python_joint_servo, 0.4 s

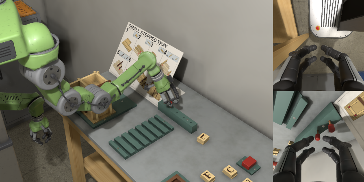R joints -11 20 27 57 125 101 108, 681 -183 890, 39 -33 -86, 64 76 0, 22, tips 19 -19 146, 18 19 146, -18 18 146, -18 -19 146. L joints -4 -41 -6 112 158 77 162, 134 194 631, 0 0 -100, -100 0 0, 9, tips 18 13 147, 18 -12 146, -18 -12 147, -18 13 146. Torso joints 725. Base. Camera -231 -1192 1980, 45 65 -61, 82 -57 0
right.servo_j([-0.192, 0.356, 0.467, 0.999, 2.176, 1.771, 1.881])
right.gripper.move(0.022)
right.move_thumb(0.019, -0.019, 0.146)
right.move_index(0.018, 0.019, 0.146)
right.move_middle(-0.018, 0.018, 0.146)
right.move_ring(-0.018, -0.019, 0.146)
left.servo_j([-0.062, -0.717, -0.101, 1.956, 2.763, 1.344, 2.828])
left.gripper.move(0.009)
left.move_thumb(0.018, 0.013, 0.147)
left.move_index(0.018, -0.012, 0.146)
left.move_middle(-0.018, -0.012, 0.147)
left.move_ring(-0.018, 0.013, 0.146)
torso.move(0.725)
base.move(0.000, 0.000, 0.000)

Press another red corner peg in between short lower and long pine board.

right.servo_j([-0.191, 0.351, 0.466, 1.002, 2.177, 1.768, 1.883])
right.gripper.move(0.011)
right.move_thumb(0.019, -0.012, 0.146)
right.move_index(0.018, 0.014, 0.146)
right.move_middle(-0.018, 0.013, 0.146)
right.move_ring(-0.018, -0.013, 0.146)
left.gripper.move(0.010)
left.move_index(0.018, -0.013, 0.146)
left.move_middle(-0.018, -0.013, 0.147)
left.move_ring(-0.018, 0.012, 0.147)
